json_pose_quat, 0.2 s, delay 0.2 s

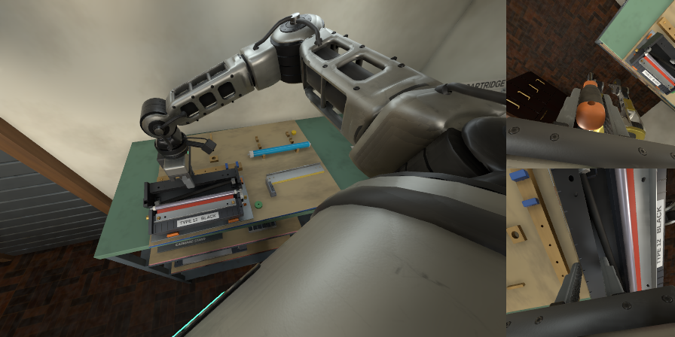R 441 -75 95, 0 0 -100, -91 42 -1, 29. L 337 249 371, 0 0 -100, 0 -100 0, 33. Base. Head -38 51. Camera 101 -46 502, 50 -38 -78, -61 -79 0
{"right": {"position": [0.441, -0.075, 0.095], "rotation": [0.001, -0.540, 0.842, -0.003], "gripper": 0.029}, "left": {"position": [0.337, 0.249, 0.371], "rotation": [0.001, -1.000, -0.002, 0.002], "gripper": 0.033}, "base": [0.000, 0.000, 0.000], "head": [-0.656, 0.894]}

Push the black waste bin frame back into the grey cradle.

{"right": {"position": [0.437, -0.080, 0.096], "rotation": [-0.001, -0.540, 0.842, 0.000], "gripper": 0.019}, "left": {"position": [0.336, 0.249, 0.371], "gripper": 0.000}}
